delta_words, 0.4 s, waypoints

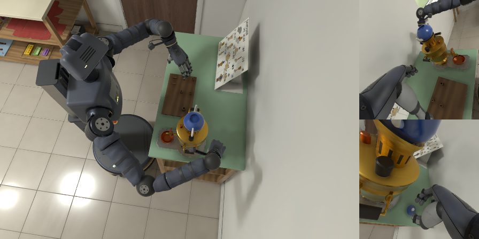R 184 1141 321, 0 100 0, 43 0 90, 29, tips 15 25 124, 24 69 125, 7 69 126, -10 40 66, -22 39 60. L 1 984 725, 1 100 0, -67 0 75, 96, tips 15 18 119, 21 -111 120, 4 -113 122, -13 -113 118, -28 -110 98. Base. Camera 1313, 1 92 40, 100 -1 0

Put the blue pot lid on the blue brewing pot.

R right 57 down 87 away 21 ccw 2 open 1t500500500i499500500m500500500r500500500l500500500 L left 1 down 1 away 2 tipaway 0 close 1t500500500i500499500m500500500r500500501l500500500 B500500500
